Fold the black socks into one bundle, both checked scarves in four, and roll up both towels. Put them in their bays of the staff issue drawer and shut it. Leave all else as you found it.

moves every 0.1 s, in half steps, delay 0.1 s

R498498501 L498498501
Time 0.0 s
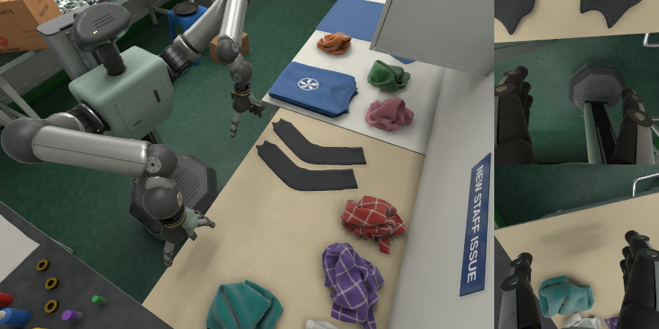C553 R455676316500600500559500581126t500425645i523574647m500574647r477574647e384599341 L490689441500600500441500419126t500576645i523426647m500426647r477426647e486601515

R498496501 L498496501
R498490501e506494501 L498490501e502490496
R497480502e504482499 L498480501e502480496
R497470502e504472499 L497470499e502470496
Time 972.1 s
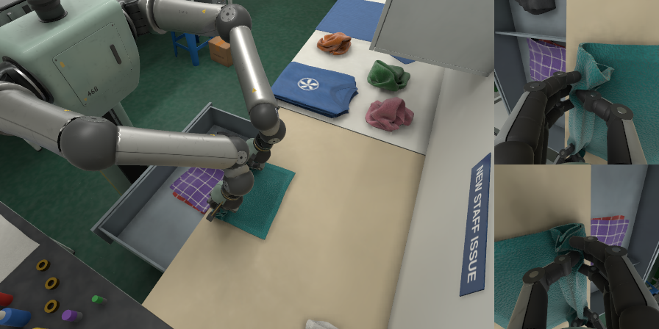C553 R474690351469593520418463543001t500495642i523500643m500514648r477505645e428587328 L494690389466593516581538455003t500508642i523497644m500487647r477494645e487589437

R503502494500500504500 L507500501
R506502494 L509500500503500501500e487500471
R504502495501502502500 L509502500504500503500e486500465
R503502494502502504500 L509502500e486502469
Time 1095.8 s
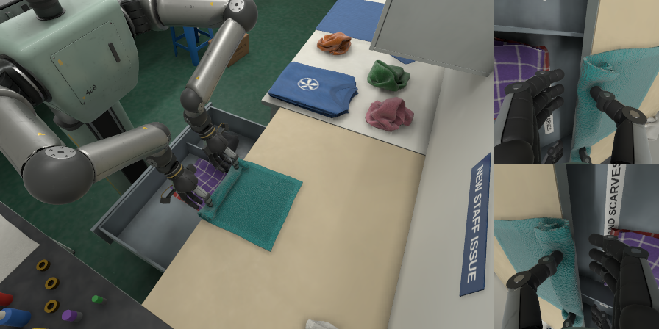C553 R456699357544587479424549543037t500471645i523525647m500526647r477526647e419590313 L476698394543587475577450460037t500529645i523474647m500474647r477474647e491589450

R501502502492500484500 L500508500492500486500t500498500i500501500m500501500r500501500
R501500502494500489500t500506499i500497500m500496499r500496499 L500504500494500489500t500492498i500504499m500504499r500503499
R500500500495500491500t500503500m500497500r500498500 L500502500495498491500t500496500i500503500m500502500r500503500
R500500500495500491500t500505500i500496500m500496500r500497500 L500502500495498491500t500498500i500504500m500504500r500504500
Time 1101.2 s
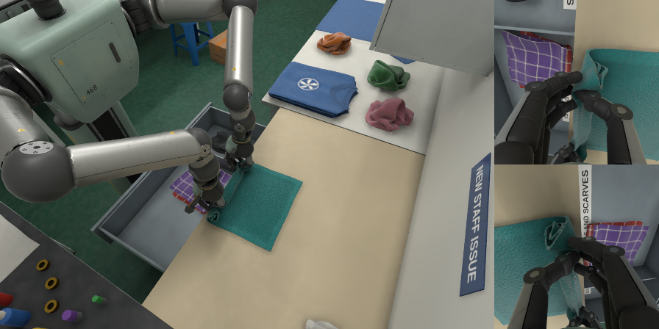C553 R465690352489599509412486546000t500496642i523498643m500512648r477501644e416583311 L486690389486599504587514453002t500508642i523498643m500488647r477498644e491583452

Rt500516491i500497498m500481492
Rr500493496
Lm500517493
Ri500497499
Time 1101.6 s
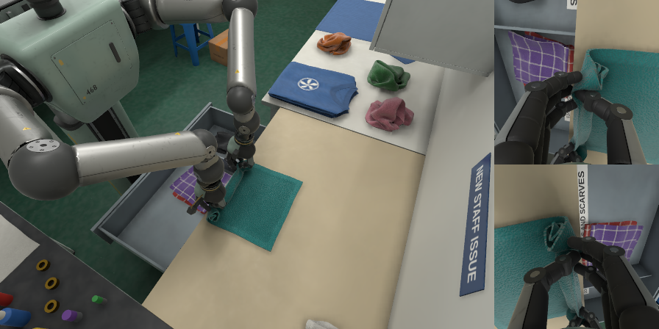C553 R465690352486598511413483546000t500496642i523497642m500513648r477501645e417584312 L486690389484598506587517453002t500508642i523498644m500488647r477498644e491583451

R501500497503500505500 L503500501503500505500
R506500494507500512500 L506500499507500512500i500506497r500507497
R511500494507500517500 L511500499511500517500
R511502494508500519500 L512502498511500517500
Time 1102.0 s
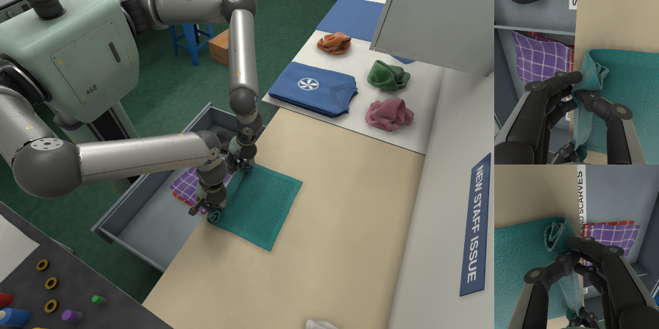C553 R466690352482597513414478545000t500496642i523497642m500513648r477501645e419584313 L486690389479597508586522453002t500507642i523498644m500488648r477497644e490584448

R510502493509500518500 L511502499509500518500
R510500493509500518500 L511500499509500518500
R508500494506500515500 L510500497508500514500
R509502495503500510500 L508502498506500506500
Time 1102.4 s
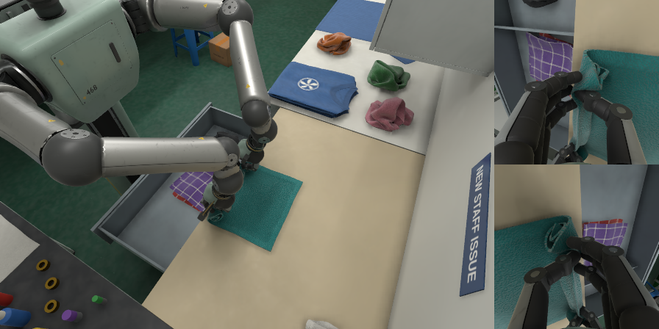C553 R469690351469593520417463543000t500496642i523496642m500513648r477501645e425587322 L489690388466593515581537455002t500507642i523498644m500488648r477497644e487587439

R509504495503500505500 L509504500505500504500
R508504494503500505500 L511502499505500504500
R508504494501500506500m500480492 L511502499503500505500
R508506494501500506500 L509504500502502504500
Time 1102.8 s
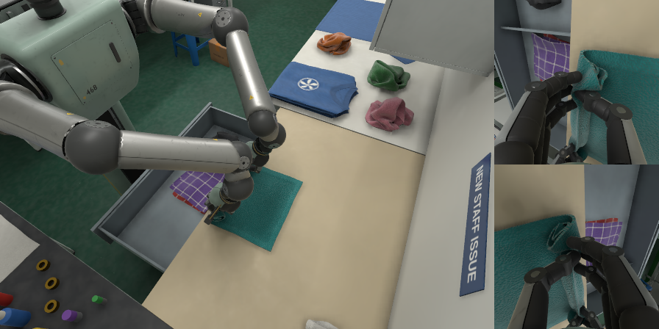C553 R471690350464590523420457541000t500496642i523496642m500513648r477501645e429590329 L491690387461590518579543457002t500507642i523498644m500488648r477497645e484589431

R507504496 L507504501
R507504496499500498500r500492496 L507504501
R504504495497500495500 L505504502501500497500
R504504495495500496500 L505504502500498496500
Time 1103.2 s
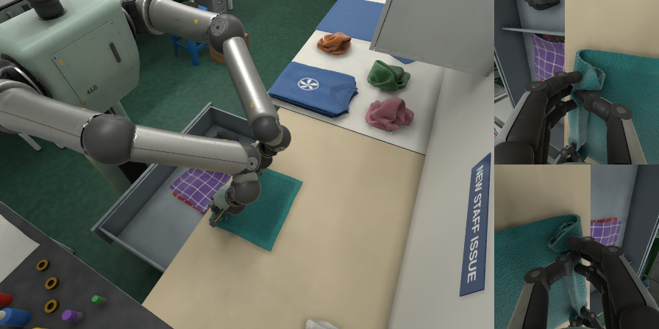C553 R474691349462589524420455541000t500496642i523496642m500513648r477501645e432592335 L494691386459589519578545456002t500507642i523498644m500488648r477497644e481591427

R504506495495500496500 L505504502
R505506497497502495500 L506504503498500496500
R503506496 L504504503
hold
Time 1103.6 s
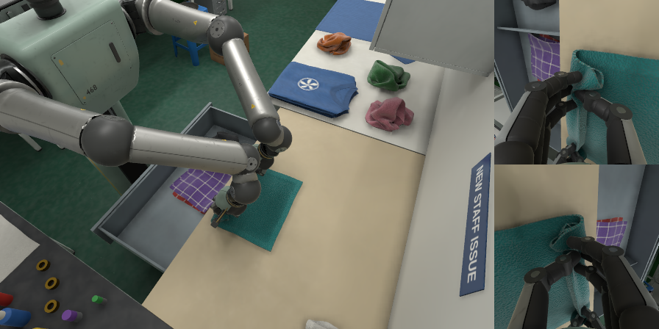C553 R476692348465591522419459542000t500496642i523496642m500513648r477501645e432592334 L495692385461590518579543456002t500507642i523498644m500488648r477497645e481591427

R497502499497500499500
L500500504
Rr500492496 Lm500516493
R496502497498500496500t500511494i500500501m500483493r500494497 L500500504500500496500t500487494i500505499m500515494r500505498
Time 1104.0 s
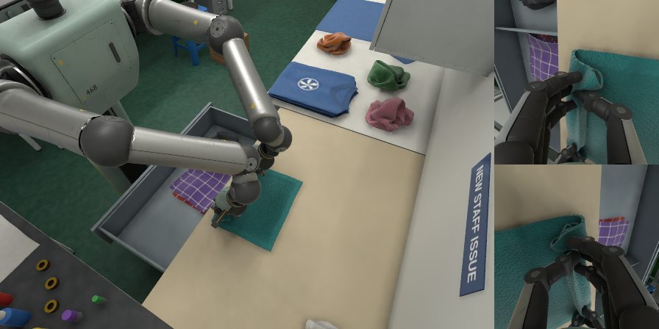C553 R476692348466591522419459542000t500496642i523496642m500513648r477501645e432592334 L495692385461590518579543456002t500507642i523498644m500488648r477497645e482592427

R496502497497500495500t500509495i500501501m500484494r500496498 L502500504498500492500t500495499i500498501m500509497r500499500
R496502497493500490500t500507497i500503501m500486495r500497499 L500500504494500489500t500503502i500493502m500503498r500494501
R499502498489500483500t500501500i500506502m500490497r500501500 L500500504492500484500t500505503i500492502m500502499r500493502
R499500498489502479500t500493502i500512503m500496498r500507501 L500502504492500481500t500506503i500491502m500502498r500493501
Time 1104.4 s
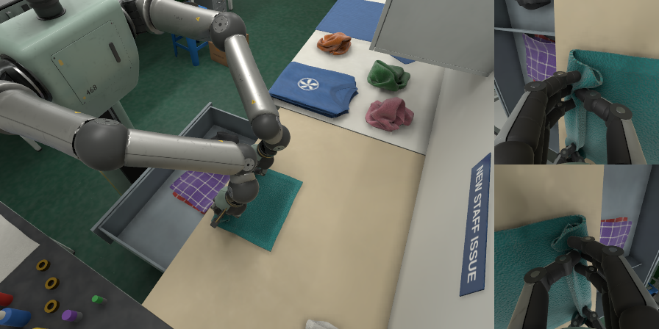C553 R476693348469593520417463543000t500496642i523497643m500513648r477502645e430591330 L496693385465592516581538455003t500508643i523495645m500487648r477494646e484590431

R499500498490502481500t500495503i500509503m500495498r500505501 L499502503492500481500t500505502m500503498
R500502500491500482500t500491503i500512503m500497498r500508501 L500500500492500484500t500504501i500494501m500501498r500495500
R501504502492500484500t500494502m500496498r500505501 L500500500490500485500m500501499r500497501
R500502500492502484500t500491501i500511502m500500498r500508501 L499500498492500484500t500504500i500495501m500499499r500495501
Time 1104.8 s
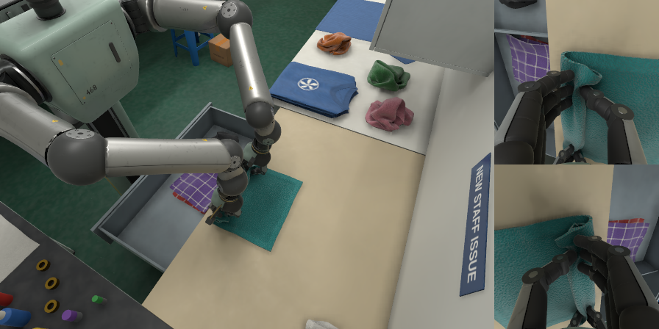C553 R477693347482598513414478545003t500491645i523506645m500512648r477508646e424588321 L496693385477597510585525453009t500514646i523487647m500488646r477488646e488587440

R500500500491502482500t500497501i500507502m500498498r500505501 L500500500491498482500t500500499r500497500
R502500499491500482500t500497499i500509501m500502498r500508500 L502500499491498482500t500502499i500495500m500497499r500495500
R502502499492500484500t500500499m500501499r500505500 L502502499491500482500t500500499i500497500m500499500r500497500
R502502499492500486500t500497499i500509500m500505499r500508500 L504502498492500484500t500503500i500495500m500496500r500496500
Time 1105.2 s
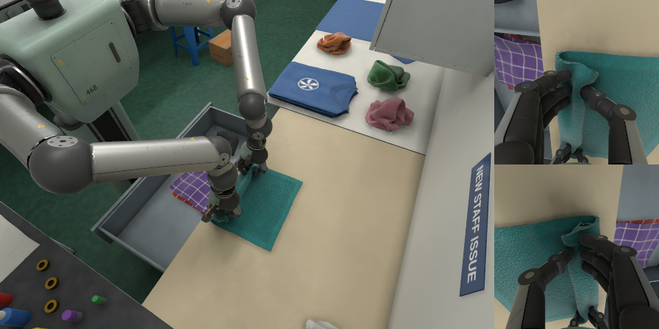C553 R477693347493600507412491547010t500484646i523514647m500513646r477514647e421586316 L497693385489599503588511453013t500516645i523484647m500485646r477483647e490585447

R502502499493500488500t500498500m500503500r500505501 L504500498492500486500t500502500m500498500
R503504501493500488500t500495500i500509501m500505500r500508501 L504502498493500488500t500504500i500495500m500496500r500496500
R503504501494500489500t500497500i500507501r500506501 L504502498494500489500t500502500i500497500m500498500r500498500
R502502499494502489500t500495500i500508500m500505500r500507500 L504502498493500488500t500504500i500496500m500496500r500497500
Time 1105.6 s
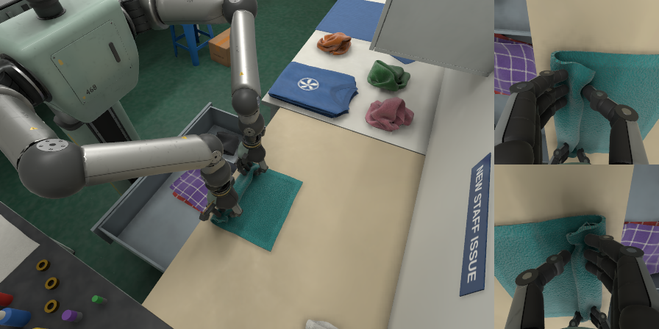C553 R478693346503600502412501547019t500482645i523521646m500519646r477520646e419586313 L498693384500600498588499453020t500519645i523479647m500481646r477479647e491585451

R500502500492502486500t500497500i500506500m500503500 L504502498492500486500m500498500r500499500
R501502502492500484500t500496500i500507500m500504500r500506500 L504502498492500484500t500504500i500496500m500497500r500497500
R503502501492500484500t500496500i500506501m500503501r500505501 L504502498492500484500i500498500r500499500
R502502499492500486500t500496500i500506501m500504501r500506501 L504502498492500486500t500504500i500496500m500496500r500497500
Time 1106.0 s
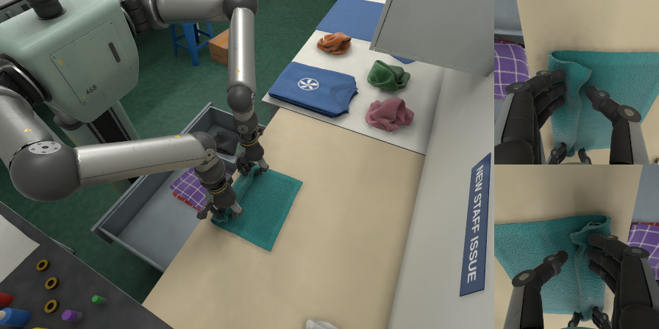C553 R479693346511599497413511547028t500478645i523526646m500524646r477525646e417585311 L499692384509599492588488453028t500522645i523476646m500476646r477475647e491584454

R502502499493500488500 L504502498493498488500
R503502501495500491500t500498500i500503501r500503501 L504504498r500499500
Ri500501501 L502504499498500496500i500498501m500499500r500501500
Ri500500501r500500501 Lm500501500r500502500
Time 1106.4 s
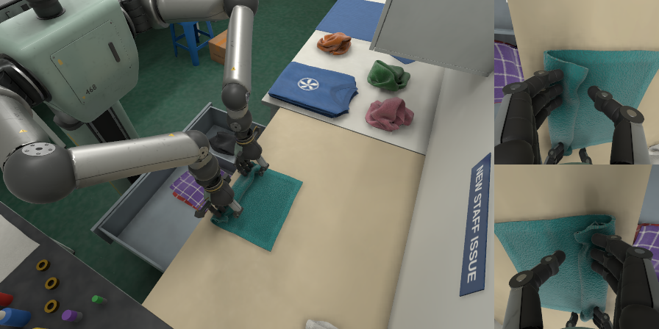C553 R480692346519598493414520546035t500474645i523529646m500528646r477529646e416585310 L500692383517598488587480454035t500525645i523473646m500472646r477472647e492584456

Ri500498501m500499500r500499501 Li500499501m500502500r500503500
Rm500498500 Li500500501r500504500
Ri500497501m500497500r500498500 Lm500503500
R500500500500500500500i500497500r500498500 L503498501501500502500i500500501
R502494499501500502500i500496500m500497500r500497500 L503492501502500504500i500500501r500503500
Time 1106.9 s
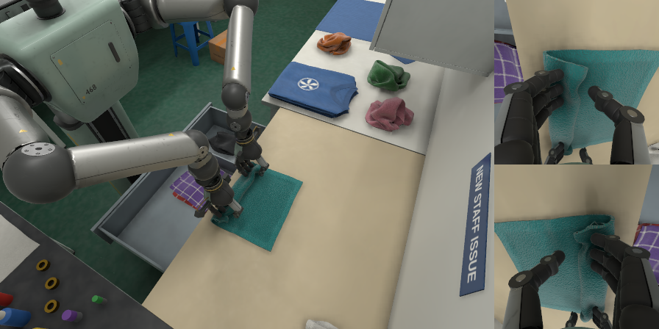C553 R480692346519598493414520546035t500474645i523528647m500526646r477527647e416584310 L500692383517598488586479454034t500526645i523474647m500474646r477474647e492584456

R503488501502500504500 L502490499503500505500m500502501
R501486502502500504500r500498500 L500488500503500505500i500501501m500502501
R499484503504500503500 L498484501503500505500i500501500
R498484501505500504500 L498482501503500505500i500502500m500502500r500499500
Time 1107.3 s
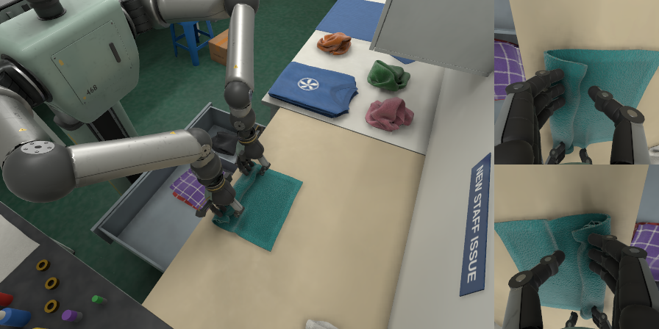C553 R480690346516599495413516547033t500474645i523524647m500524646r477525647e416583311 L500690383513599490587484454033t500526645i523474648m500476647r477477647e492582456

R498484501503500505500 L497482499503500505500i500501499m500500499
R498484501503500505500 L497484499503500505500i500501499
R500484500503500505500 L498484501503500505500
R498484501503500505500 L496486502503500505500m500499500
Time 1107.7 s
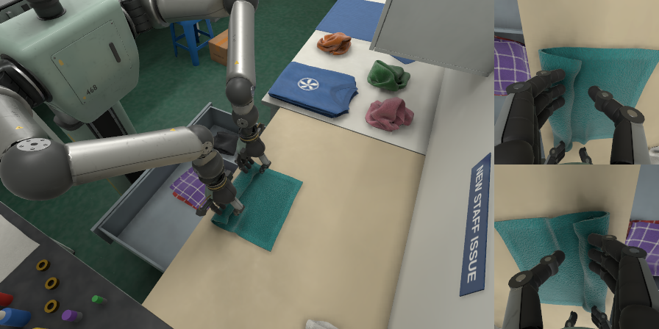C553 R480687346512599497413512547032t500474645i523524647m500524646r477525647e416582311 L500686383509599492588488454032t500526645i523476647m500476646r477476647e491581455

R488490507503500505500 L490490507505500504500e497490495
R481494510503500505500r500499500 L483494511505500504500
R478496510503500505500e502496504 L479496511503500505500
R478496510503500505500 L480496513503500505500
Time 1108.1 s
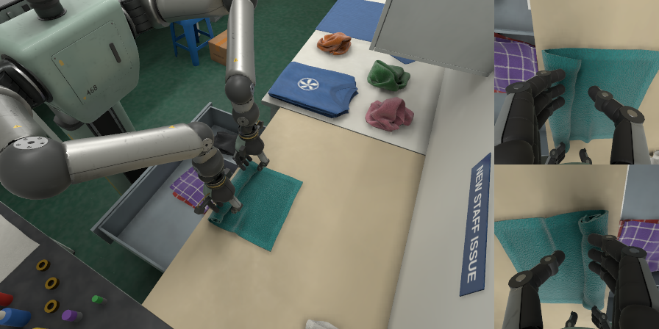C553 R478685347508600499412507547032t500474645i523524647m500524646r477524647e416581311 L498684385505600495588493453032t500526645i523476647m500476646r477476647e491579455

R476498510503500505500 L481496515503500505500
R476498510503500505500 L478498514503500505500
R478496510503500505500 L477498512503500505500
R478496510503500505500 L477496512504500507500
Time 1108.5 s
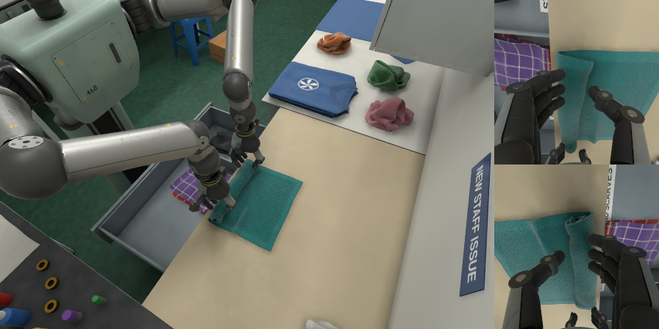C553 R473685349504600501412502547032t500474645i523524647m500524646r477524647e415580310 L494684387501600497588497453032t500526645i523476647m500476646r477476647e491579456

R479496511503500505500 L478496514504500507500
R481496510503500505500 L482496512503500505500
R487498505 L489498508
hold
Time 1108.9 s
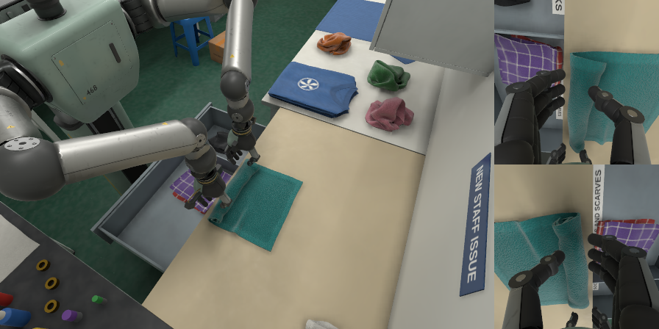C553 R469684351500600503412498547032t500474645i523524647m500524646r477524647e414580309 L490684390497600499588502453032t500526645i523476647m500476646r477476647e491579457

hold
R496500502
R495504503 L496504502
R491510505 L493510504
R489512506 L491512505
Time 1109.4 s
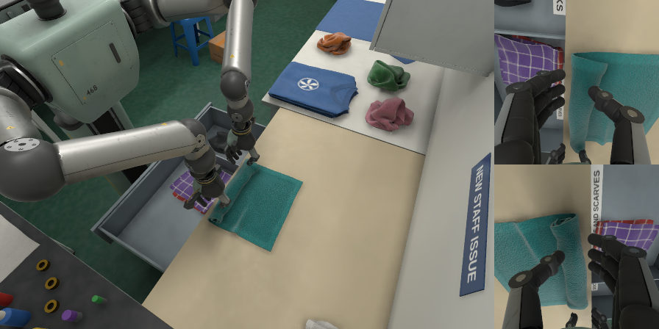C553 R468685351500600503412498547032t500474645i523524647m500524646r477524647e414580309 L489684390497600499588502453032t500526645i523476647m500476646r477476647e491579458

R489512506 L491512505
R491512505 L493512504
R491512505 L493512504
R495510503 L495510503
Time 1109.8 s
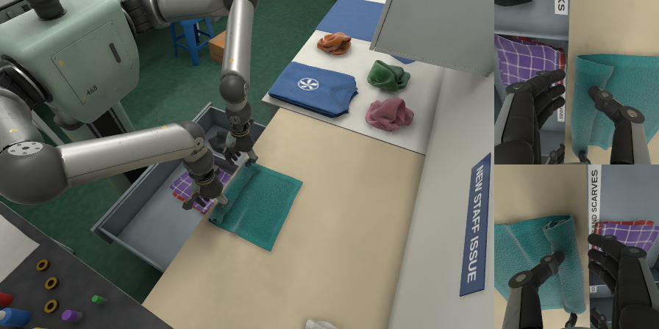C553 R466688352500600503412498547032t500474645i523524647m500524646r477524647e414582309 L488687391497600499588502453032t500526645i523476647m500476646r477476647e492581458

R498508501 L498508501
R498508501 L499508498
R498508501 L497508499
R500506500 L498506501
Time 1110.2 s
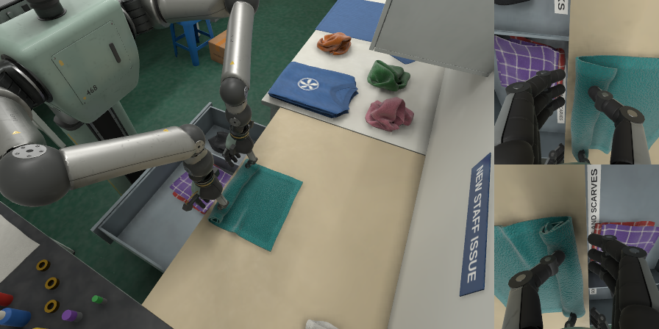C553 R466690352500600503412498547032t500474645i523524647m500524646r477524647e414583309 L488690391497600499588502453032t500526645i523476647m500476646r477476647e492582457

R500506500 L501506502
R498508501 L500506500
R498508501 L498508501
R500506500 L498508501
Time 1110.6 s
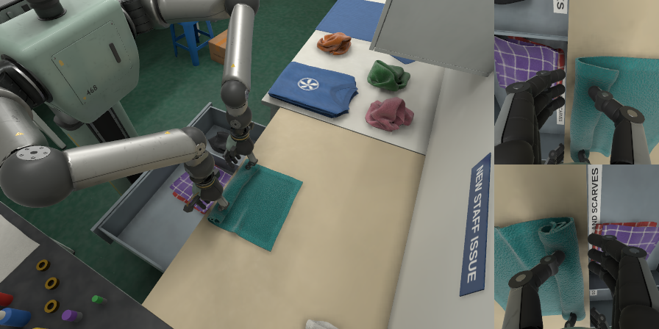C553 R466692352500600503412498547032t500474645i523524647m500524646r477524647e415585309 L488691391497600499588502453032t500526645i523476647m500476646r477476647e492583457

R500506500 L498508501
R498508501 L498506501
R497508499 L498508501
R497508499 L500508500
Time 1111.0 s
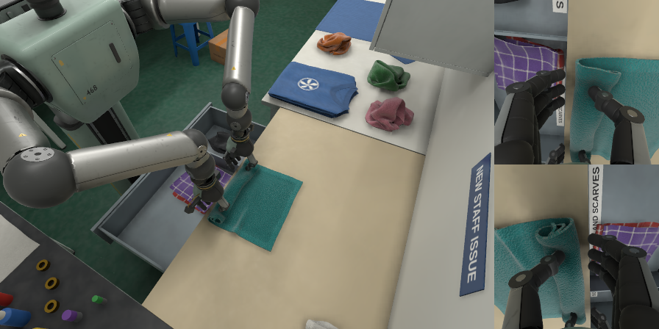C553 R466694352500600503412498547032t500474645i523524647m500524646r477524647e415586309 L488693391497600499588502453032t500526645i523476647m500476646r477476647e492585457

R498508501 L498508501
R495506503 L495504503
R489502506 L489502506
R486500508t500501500 L486502508e500496500
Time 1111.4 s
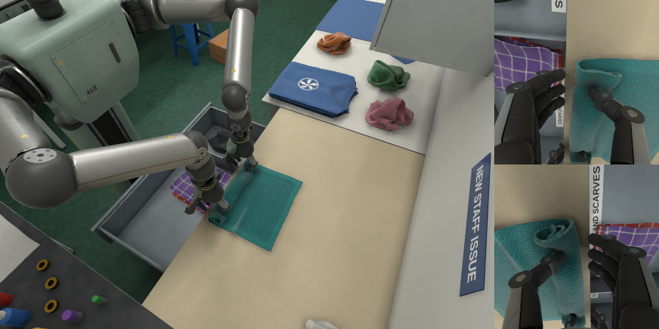C553 R466695352500600503412498547032t500474645i523524647m500524646r477524647e415587309 L488694391497600499588502453032t500526645i523476647m500476646r477476647e492585456

R485500506 L486502508t500499500
R485502506 L486502508
R486502508 L486502508t500498500
R485502510t500502500 L485502510
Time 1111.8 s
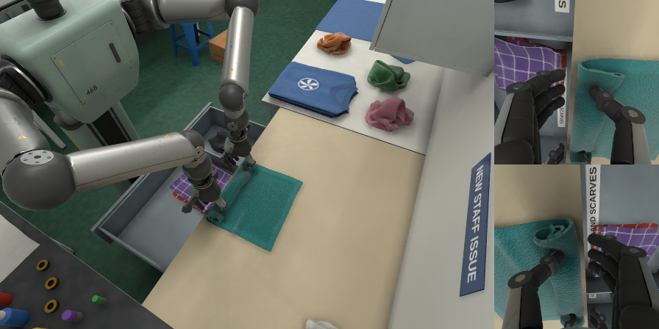C553 R464695353500600503412499547033t500473645i523524647m500524646r477524647e414587308 L486694392498600499588502453034t500527645i523476647m500476646r477476647e492584457

R484500508 L485502510
R486500508 L486500508t500497500
R486502508t500503500 L484500508
R486502508e500498500 L484502508
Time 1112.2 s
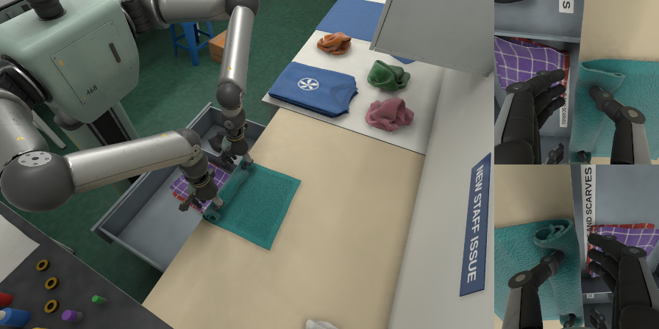C553 R462695355500600503412499547033t500473645i523524647m500524646r477524647e414587308 L483694393498600499588501453034t500527645i523476647m500476646r477476647e492584458

R484500508e500496500 L486502508t500497500
R484500508 L486502508
R486502508 L486502508
R486502508 L484502508
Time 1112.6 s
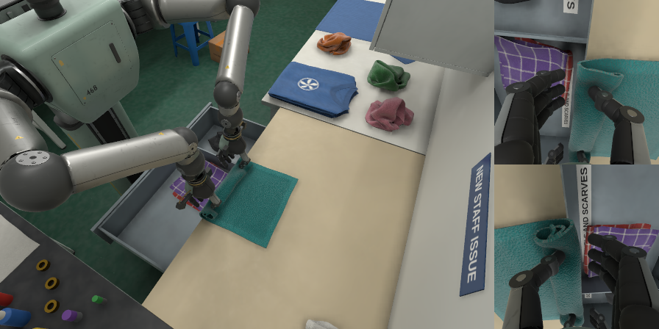C553 R459695356500600503412499547032t500475645i523524647m500524646r477524647e414586308 L481694395498600499588502453032t500526645i523476647m500476646r477476647e492585459

R486500508 L486500508
R489500506 L489502506
hold
hold
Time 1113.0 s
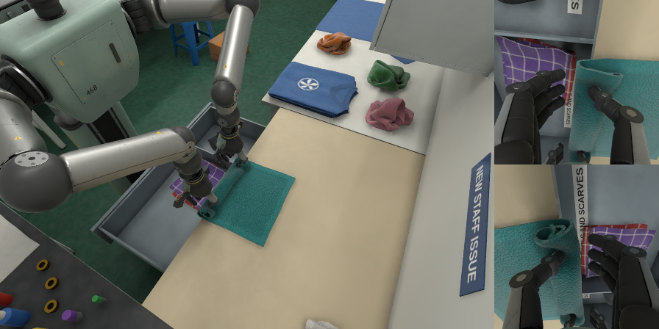C553 R457695357500600503412498547031t500475645i523524647m500524646r477524647e413586307 L479694396498600499588502453032t500525645i523476647m500476646r477476647e493585459

Lt500498499
R496502502500500500500t500501500 L496502502500502500500
R496504502496500493500 L495502503496502493500
R495504503492500486500m500501501r500501500 L495504503492500486500t500499500
R493504504490500481500t500499500m500501500 L493506504491500482500t500501500
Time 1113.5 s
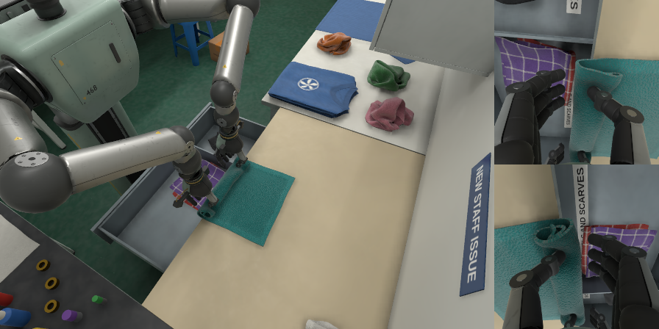C553 R457695357502600502412501547031t500475645i523524647m500524646r477524647e413586307 L479695396500600497588499452031t500524644i523476647m500476646r477476647e493585460

R495506503490500481500i500501500 L493506504490500481500i500499500m500499500r500499500
R495506503490500481500 L495506503490500481500t500502500
R496506502491500482500t500498500m500501500r500501500 L495506503491500482500t500502500
R496506502491500482500t500497500 L496508502491498482500t500503501i500499500m500499500r500499500
